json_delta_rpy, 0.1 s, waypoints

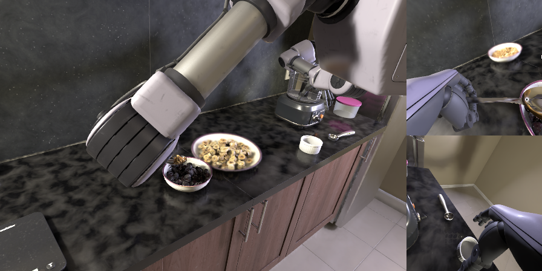R 557 -268 199, 9 1 -100, -62 -78 -6, 96, tips 15 -12 123, 26 105 124, 5 106 125, -16 106 122, -40 102 103. L 330 482 84, 12 -23 -97, -90 -45 0, 0, tips 14 -42 107, 21 -48 109, 5 -45 64, -12 -43 57, -28 -40 52. Base. Camera -398 456 593, 85 -22 -48, -21 -97 8

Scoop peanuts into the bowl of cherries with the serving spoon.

{"right": {"position": {"x": 0.0, "y": -0.1, "z": 0.1}, "thumb": {"thumb_x": 0.0, "thumb_y": 0.1, "thumb_z": 0.0}}, "left": {"position": {"x": -0.1, "y": 1.5, "z": 7.4}, "rotation": {"roll": 3.4, "pitch": -0.1, "yaw": 0.2}, "thumb": {"thumb_x": 4.1, "thumb_y": -12.8, "thumb_z": -7.1}, "index": {"index_x": -1.0, "index_y": 11.0, "index_z": -8.0}, "middle": {"middle_x": 0.0, "middle_y": 0.3, "middle_z": -0.8}, "ring": {"ring_x": 0.2, "ring_y": -0.1, "ring_z": -0.9}, "little": {"little_x": 0.0, "little_y": 0.0, "little_z": 0.1}}, "base": {"forward": -0.1, "left": 0.3, "turn_left": 0.1}}
